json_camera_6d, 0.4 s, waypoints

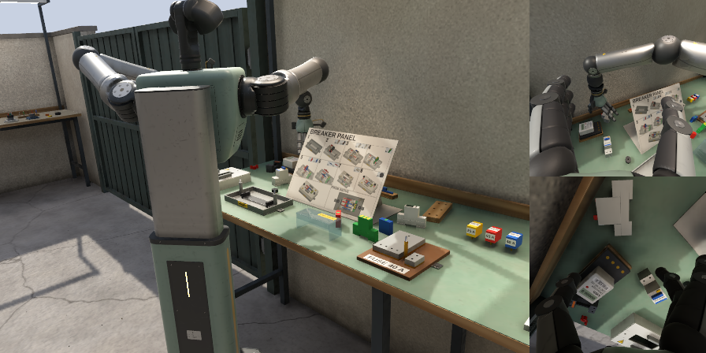R 187 -120 1959, 7 96 29, -12 29 -95, 112, tips 0 -66 145, 23 103 129, 0 64 147, -23 103 129. L -94 -373 1716, 98 -5 19, 20 33 -92, 126, tips 0 76 145, 23 -74 147, 0 -74 147, -23 -74 147. Base. Camera 603, -6 -95 -29
{"right": {"position": [0.187, -0.120, 1.959], "rotation": [0.990, -0.034, -0.137, -0.121, 0.293, -0.948], "gripper": 0.112, "thumb": [0.000, -0.066, 0.145], "index": [0.023, 0.103, 0.129], "middle": [0.000, 0.064, 0.147], "ring": [-0.023, 0.103, 0.129]}, "left": {"position": [-0.094, -0.373, 1.716], "rotation": [0.017, -0.942, -0.336, 0.197, 0.333, -0.922], "gripper": 0.126, "thumb": [0.000, 0.076, 0.145], "index": [0.023, -0.074, 0.147], "middle": [0.000, -0.074, 0.147], "ring": [-0.023, -0.074, 0.147]}, "base": [0.000, 0.000, 0.000]}

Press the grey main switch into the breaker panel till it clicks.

{"right": {"position": [0.218, -0.117, 1.951], "rotation": [0.841, 0.162, -0.517, -0.541, 0.275, -0.795], "gripper": 0.112, "thumb": [0.000, -0.066, 0.145], "index": [0.023, 0.103, 0.128], "middle": [0.000, 0.064, 0.146], "ring": [-0.023, 0.103, 0.128]}, "left": {"position": [-0.094, -0.373, 1.716], "rotation": [0.017, -0.941, -0.337, 0.197, 0.333, -0.922], "gripper": 0.126, "thumb": [0.000, 0.076, 0.145], "index": [0.023, -0.074, 0.147], "middle": [0.000, -0.074, 0.147], "ring": [-0.023, -0.074, 0.147]}, "base": [0.000, 0.000, 0.000]}
